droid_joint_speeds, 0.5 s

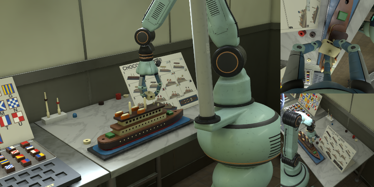R joints -28 8 133 -5 34 -132, 291 158 992, 0 0 -100, -96 27 0, 38, tips 0 -26 146, 23 14 148, -24 13 148. Torso joints 304. Base. Camera -776 1048 1430, 75 -59 -30, -63 -77 -6

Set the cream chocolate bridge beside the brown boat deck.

[-0.03, -0.06, 0.18, -0.01, -0.12, -0.46, 0.84, 0.000, 0.000, 0.000, 0.000, 0.000, 0.000, 0.000, 0.000, 0.000, 0.000, 0.000, 0.000, 0.000]
